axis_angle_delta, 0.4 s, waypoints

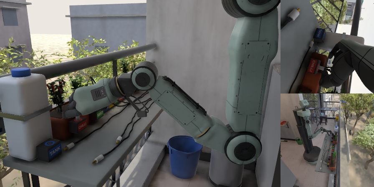R 474 262 98, 83 -13 -54, 14 99 -1, 30, tips 22 22 132, 21 90 133, 8 52 90, -13 48 80. Base. Camera -155 613 371, 68 -68 -28, -70 -71 0

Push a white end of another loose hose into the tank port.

position: -2.1 0.8 0.0; rotation: 0.11 0.77 -0.62 17.2; gripper: 4.8; thumb: -0.1 -1.2 1.7; index: -0.2 1.1 1.7; middle: 0.0 0.0 0.0; ring: 0.0 0.0 0.0
base: 0.0 0.0 0.0
